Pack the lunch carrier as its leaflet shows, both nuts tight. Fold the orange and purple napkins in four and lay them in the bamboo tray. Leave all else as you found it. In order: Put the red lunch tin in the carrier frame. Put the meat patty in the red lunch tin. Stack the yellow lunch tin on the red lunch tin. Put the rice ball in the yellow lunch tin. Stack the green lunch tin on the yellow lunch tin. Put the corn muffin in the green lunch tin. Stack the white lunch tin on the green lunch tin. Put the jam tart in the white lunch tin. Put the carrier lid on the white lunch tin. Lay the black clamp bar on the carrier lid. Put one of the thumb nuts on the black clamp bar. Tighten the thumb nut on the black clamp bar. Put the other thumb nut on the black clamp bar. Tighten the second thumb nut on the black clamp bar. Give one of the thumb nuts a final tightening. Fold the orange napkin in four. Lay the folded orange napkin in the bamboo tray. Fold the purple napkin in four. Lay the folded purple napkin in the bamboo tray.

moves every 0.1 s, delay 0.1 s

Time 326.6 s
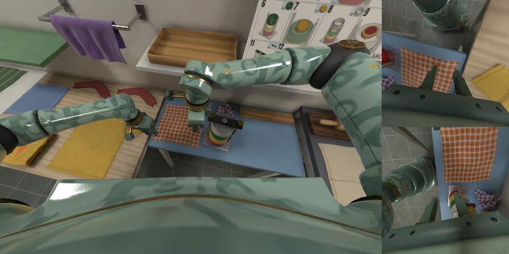C561 R505609311500600500503500600040e576545312 L453642320525597497406525522043e384567279

R499523496500504496500 L500503502503515502500
R499524495500504496500 L500503502503516502500
R499525495500504497500 L500503501503516502500
R500525497500505497500 L501503501503516503500
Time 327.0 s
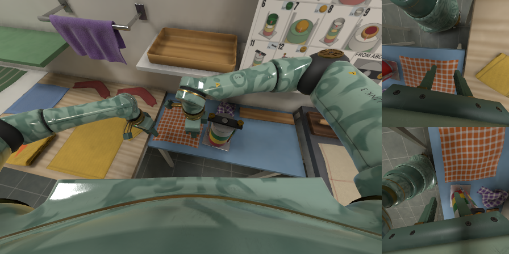C561 R505619309506600500509500600043e572550312 L454644320521598496412521542042e386568281

R501525498500505497500 L500503502503515503500
R502524500500504498500 L500503502503515502500
R502522503500503500500 L500504502503516502500
R502521505500503500500 L500504502503516503500
